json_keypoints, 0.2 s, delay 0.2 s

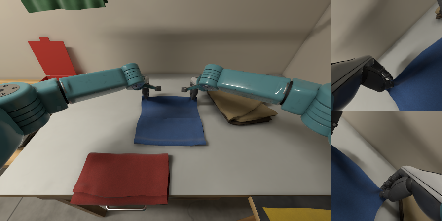R 684 -133 892, 14 0 -99, 99 0 14, 0, tips 16 37 125, 22 52 126, 7 52 126. L 691 95 893, 14 0 -99, -99 0 -14, 0, tips 15 -36 125, 21 -52 126, 2 -49 125. Base. Head 0 45. Camera 176 0 1300, 71 0 -71, 0 -100 0
{"right": {"points": [667.4, -133.0, 1011.1, 674.3, -133.1, 890.9, 694.1, -133.1, 893.7], "thumb": [16.2, 37.3, 125.1], "index": [21.8, 52.3, 126.0], "middle": [7.5, 51.8, 125.5]}, "left": {"points": [674.1, 95.0, 1011.5, 681.3, 95.4, 891.3, 701.1, 95.4, 894.1], "thumb": [14.8, -36.2, 124.9], "index": [21.4, -51.6, 126.0], "middle": [1.8, -49.4, 124.7]}, "base": [0.0, 0.0, 0.000], "head": [0.001, 0.785]}

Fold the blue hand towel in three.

{"right": {"points": [626.8, -133.1, 1036.3, 646.6, -133.4, 917.5, 666.0, -133.3, 922.4], "thumb": [20.1, 74.4, 105.4], "index": [18.4, 28.4, 113.8], "middle": [5.1, 39.2, 118.6]}, "left": {"points": [635.6, 95.5, 1037.0, 654.5, 96.0, 918.1, 673.9, 95.9, 922.8], "thumb": [19.3, -73.4, 106.4], "index": [18.8, -26.7, 112.8], "middle": [4.8, -39.8, 118.8]}, "head": [0.001, 0.782]}
